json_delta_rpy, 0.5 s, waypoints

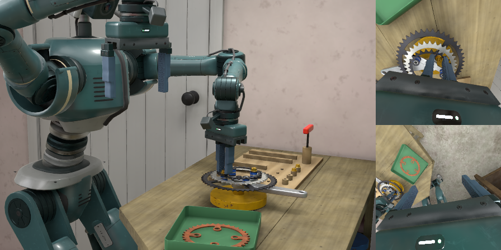R 436 -400 1205, -1 1 -100, -39 -92 0, 110. L 449 19 948, 0 0 -100, -90 44 0, 20. Base. Camera 945 -1261 1339, -42 89 -20, 90 43 1

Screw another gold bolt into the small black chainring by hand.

{"right": {"position": {"x": 0.0, "y": 0.2, "z": 0.6}}, "left": {"position": {"x": 0.1, "y": 0.1, "z": -0.1}, "rotation": {"roll": 0.0, "pitch": 0.0, "yaw": 58.8}}}
